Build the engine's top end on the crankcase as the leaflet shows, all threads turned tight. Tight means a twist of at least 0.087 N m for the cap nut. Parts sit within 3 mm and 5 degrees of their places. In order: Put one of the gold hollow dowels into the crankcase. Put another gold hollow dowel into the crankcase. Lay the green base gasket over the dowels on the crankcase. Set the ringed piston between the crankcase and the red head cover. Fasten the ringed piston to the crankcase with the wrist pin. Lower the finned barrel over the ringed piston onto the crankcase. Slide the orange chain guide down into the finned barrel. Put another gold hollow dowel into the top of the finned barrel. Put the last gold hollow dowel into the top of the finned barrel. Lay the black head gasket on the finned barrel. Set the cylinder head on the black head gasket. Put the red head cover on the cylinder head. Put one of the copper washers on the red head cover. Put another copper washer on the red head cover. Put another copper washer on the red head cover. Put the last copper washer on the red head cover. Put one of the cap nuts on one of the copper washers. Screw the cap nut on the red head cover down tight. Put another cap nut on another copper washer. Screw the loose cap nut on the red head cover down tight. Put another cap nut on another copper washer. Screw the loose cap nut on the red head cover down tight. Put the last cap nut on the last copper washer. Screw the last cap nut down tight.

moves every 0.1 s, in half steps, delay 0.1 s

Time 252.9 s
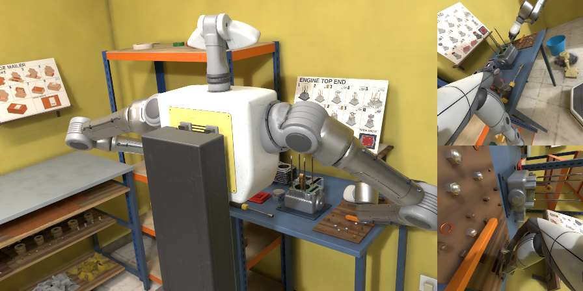C519 R624696617559559555433498574000t518540622i519562624m507548570r489546562e622638490 L470679638500600500402500483104t509510633i525388635m506387635r489387631e366601607

R513500498514480488500t499505498
R513500498514480488500t499505498
R515500499515480486500t499505498
R515502499515480486500t499505499
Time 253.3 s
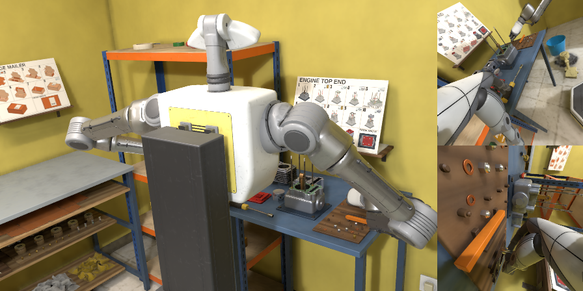C519 R627696618554547570422498562000t518540622i519562624m507548570r489546562e612648486 L470679638500600500402500483104t509510633i525388635m506387635r489387631e366601607

R515500499514480488500t499505499
R513500498512484489500t499505499
R508500496509488492500t499505498
R504498499506494496500t499505498
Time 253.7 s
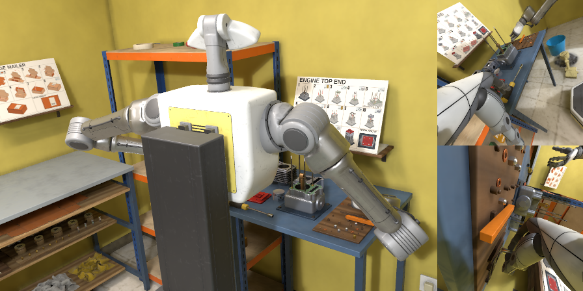C519 R629696618548536580414500551000t518539623i519562624m507548570r489546562e605654486 L470679638500600500402500483104t509510633i525388635m506387635r489387631e366601607

R503498499503498497500t499505498
Rt499505498
R501498498t499505498
Rt499505498
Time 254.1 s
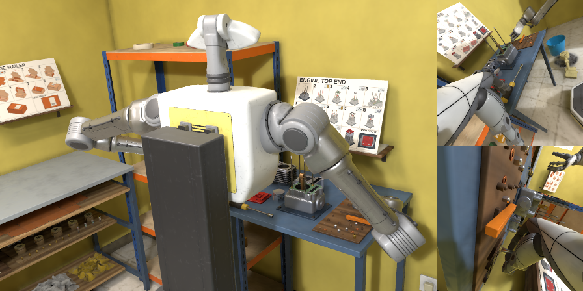C519 R630696618548534581414500551000t518540622i519562624m507548570r489546562e604654487 L470679638500600500402500483104t509510633i525388635m506387635r489387631e366601607

Rt499505498
Rt499505498
Rt499505498
Rt499504499
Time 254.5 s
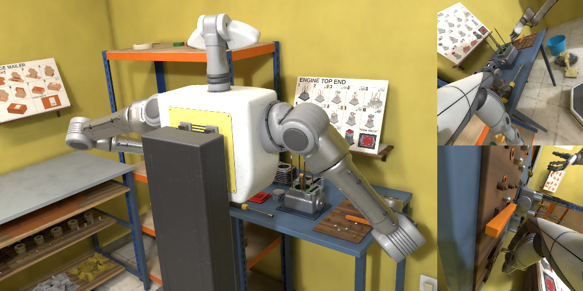C519 R630696618548535581414500551000t518540622i519562624m507548570r489546562e605654487 L470679638500600500402500483104t509510633i525388635m506387635r489387631e366601607

R499502497502498501500t499504499
R499508497503498503500t499505499
R499512497504500506500t499505498
R499514496504502506500t499505498
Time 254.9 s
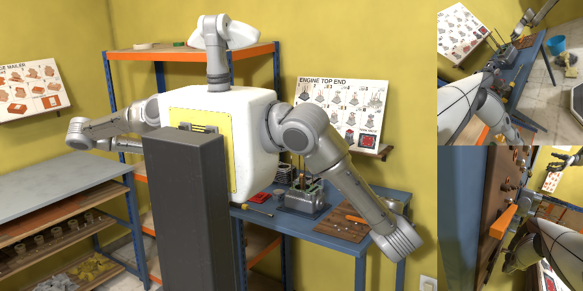C519 R630698618546534582413497550000t518539622i519562624m507548570r489546562e602656488 L470679638500600500402500483104t509510633i525388635m506387635r489387631e366601607

R499512497504500506500t499505498
R501512498503500505500t499505498
R501508498t499505498
R501506498t499505498
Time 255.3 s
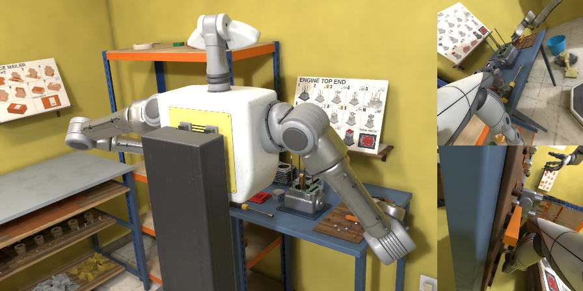C519 R630700618545534582414493550000t518539622i519562624m507548570r489546562e600658489 L470679638500600500402500483104t509510633i525388635m506387635r489387631e366601607

R501504498t499505499
Rt499505499
Rt499505499
Rt499505498
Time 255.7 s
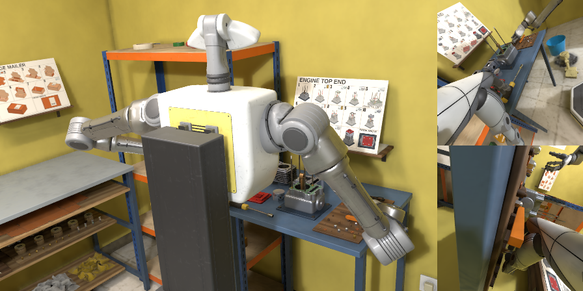C519 R630701618545534582414493550000t518539623i519562624m507548570r489546562e599659489 L470679638500600500402500483104t509510633i525388635m506387635r489387631e366601607

Rt499505498
Rt499505498
Rt499505498
Rt499505498
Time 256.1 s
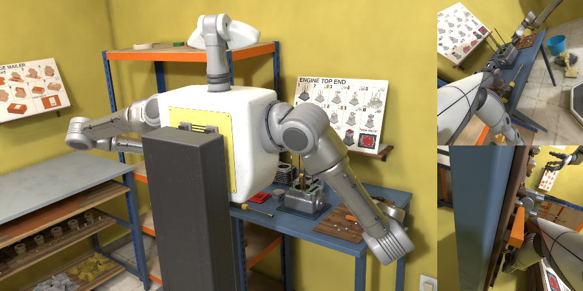C519 R630701618545534582414493550000t518539622i519562624m507548570r489546562e599659489 L470679638500600500402500483104t509510633i525388635m506387635r489387631e366601607

Rt499505498
Rt499505498
R499500497t499504498
Rt499502499i500498499
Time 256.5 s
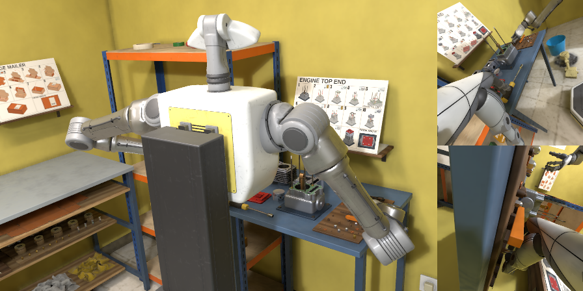C519 R630702618545534582414493550000t518539622i519562624m507548570r489546562e599659489 L470679638500600500402500483104t509510633i525388635m506387635r489387631e366601607

Rt500500501i500501500
Rt500499500
Ri500501500
Rt500499500
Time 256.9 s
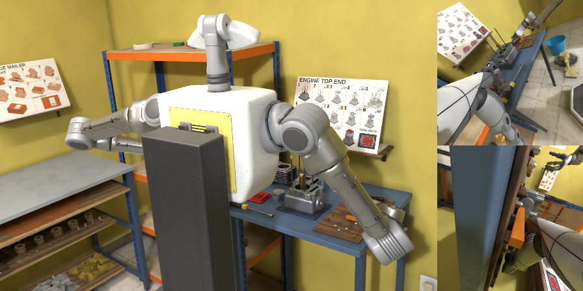C519 R630702618545534582414493550002t518538622i519564624m507548570r489546562e599659489 L470679638500600500402500483104t509510633i525388635m506387635r489387631e366601607

Rt500498500i500502500
Rt499495500i499505500m500500501r500500501
Rt499493500i499507500m500499505r500498505
Rm500500506r500499506
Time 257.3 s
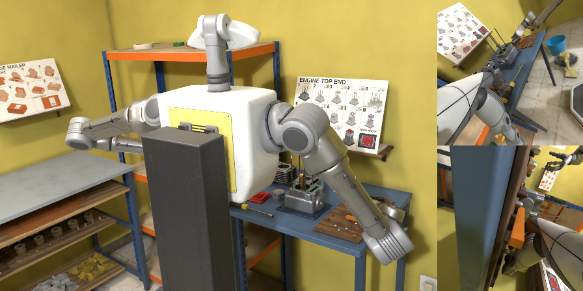C519 R630702618545534582414493550008t517534622i518568624m507548571r489546563e599659489 L470679638500600500402500483104t509510633i525388635m506387635r489387631e366601607

Rm499500507r500499506
Rm499500505r500499505
Rm500499504
R501492498m500500502
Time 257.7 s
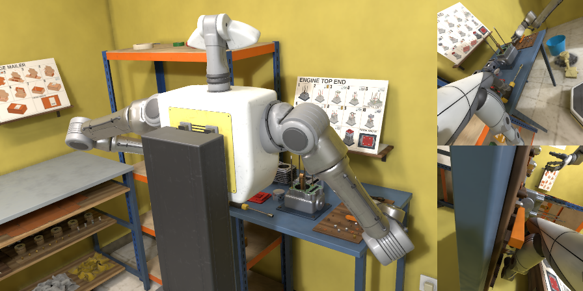C519 R630702618545534582414493550013t516531622i518572624m507547579r489544571e599659489 L470679638500600500402500483104t509510633i525388635m506387635r489387631e366601607

R501480498
R499472497m500500501
R499470497
R501472498
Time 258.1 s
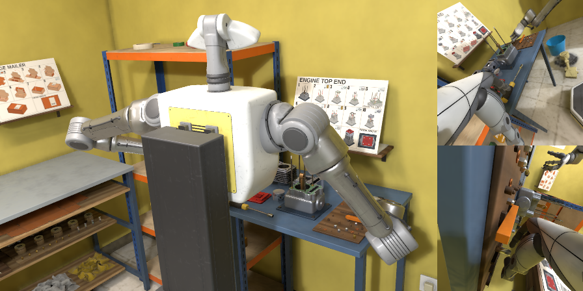C519 R630697618545534582414493550013t516531622i518572624m507547580r489544571e602657487 L470679638500600500402500483104t509510633i525388635m506387635r489387631e366601607

R501478498
R499484497
R499490497
R501494498
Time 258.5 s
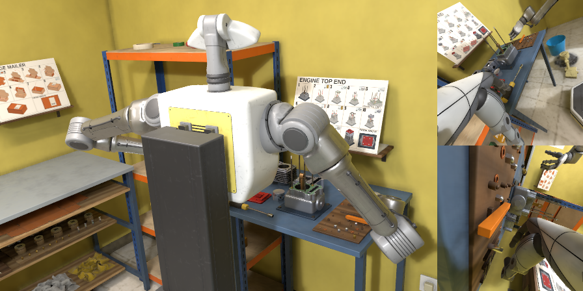C519 R630693618545534582414493550013t516531622i518572624m507547580r489544571e604655486 L470679638500600500402500483104t509510633i525388635m506387635r489387631e366601607

hold
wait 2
Rt500499501i500502502
Rt498491507i498511508
Rt495477512i498526512
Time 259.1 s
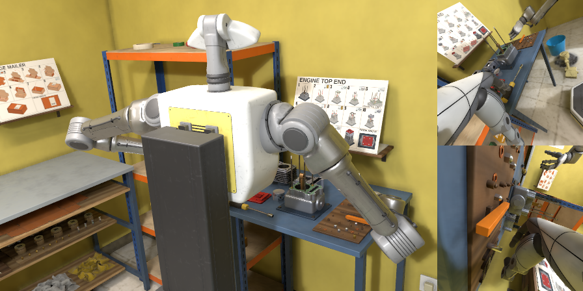C519 R630693618545534582414493550016t516529624i517575627m507547580r489544571e604655486 L470679638500600500402500483104t509510633i525388635m506387635r489387631e366601607

Rt494468510i499533508
Rt495469504i501527502
Rt497480499i501515498
hold
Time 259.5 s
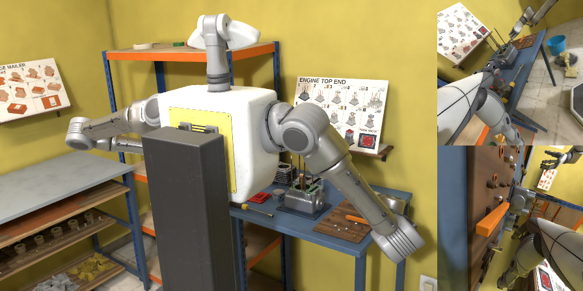C519 R630693618545534582414493550069t509493634i516611635m507547580r489544571e604655486 L470679638500600500402500483104t509510633i525388635m506387635r489387631e366601607

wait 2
Rt500499500
hold
Rt501503500i500495501
R499496497497500503500t501507501i500491501
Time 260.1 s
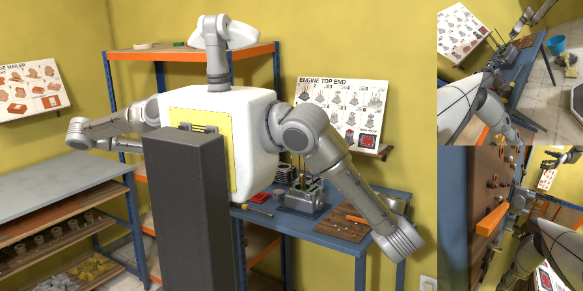C519 R630693618545534582414493550073t509490633i516611635m507547580r489544571e604655486 L470679638500600500402500483104t509510633i525388635m506387635r489387631e366601607

R501494498491500508500t502510501i500489501
R501492498484502511500t502509501i500489500
R501490498477502513500i500490500
R501490498474502517500i500489500
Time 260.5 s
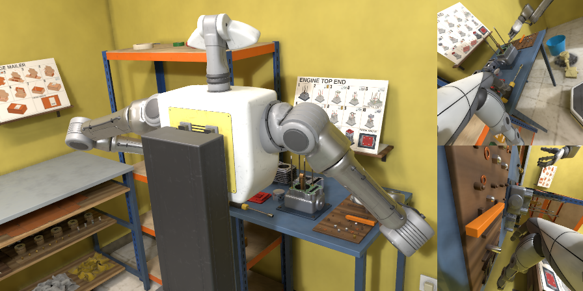C519 R630692618543547577415493552054t510502636i517597635m507547580r489544571e614646487 L470679638500600500402500483104t509510633i525388635m506387635r489387631e366601607

R501488498471504518500t501502498i500489500
R503488499471504518500t501505499i500489500
R503488499472502520500t502508500i500489500
R503490499472502520500t502510500i500489500
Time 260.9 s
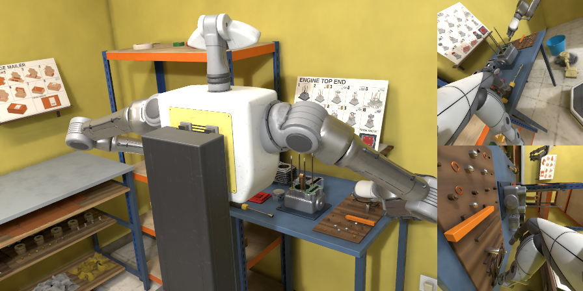C519 R630691618537567564418492556042t511507634i517583635m507547580r489544571e629627493 L470679638500600500402500483104t509510633i525388635m506387635r489387631e366601607

R503490499470502520500t502511500i500489500
R503490499470502520500t502510500i500495500
R504488499472504520500t502510500i500495500e525434552
R503490499473504519500t501508500e516446549
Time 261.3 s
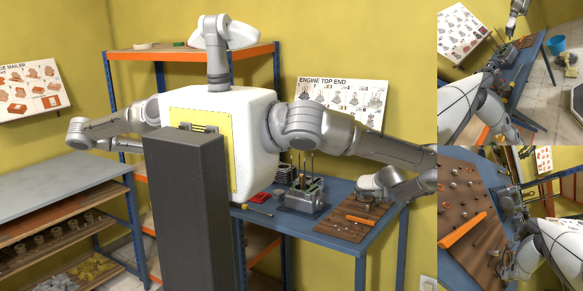C519 R630690617528584547420492560025t513519634i517574636m507547580r489544571e637610504 L470679638500600500402500483104t509510633i525388635m506387635r489387631e366601607

R503490499475502517500t501509500e510454547
R500492500481502513500t500499500i500498499
R500494500489500509500t500504499i500494498m500500498r500500499
R501496498494500504500t500501500i499500500m499500500r500500501
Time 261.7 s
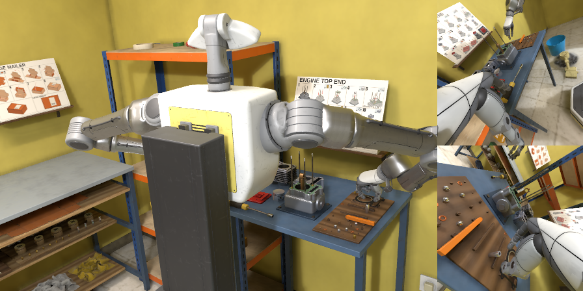C519 R630689617519592534422493562018t514524634i517570635m507547580r489544571e639603511 L470679638500600500402500483104t509510633i525388635m506387635r489387631e366601607

Rt500504501
Rt500503501m500500501r500500501
Rt500501500i500499500
R498498499t500502500i500501500
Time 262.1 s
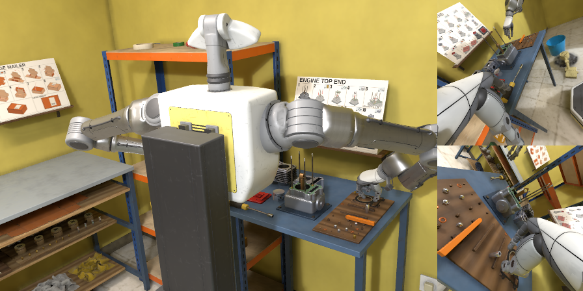C519 R630689617519592533422493562015t515528634i516571635m507547580r489544572e639602511 L470679638500600500402500483104t509510633i525388635m506387635r489387631e366601607

hold
Rt500502500i500501500
hold
R499500497
R496514499
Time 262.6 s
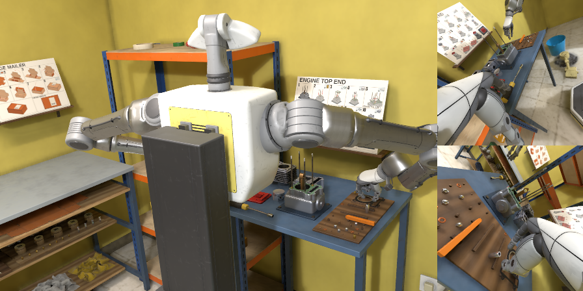C519 R630690617519592533422493562014t515529634i516572635m507547580r489544572e639603512 L470679638500600500402500483104t509510633i525388635m506387635r489387631e366601607

R494528500
R496528499
R496520499500500500500
R496516499
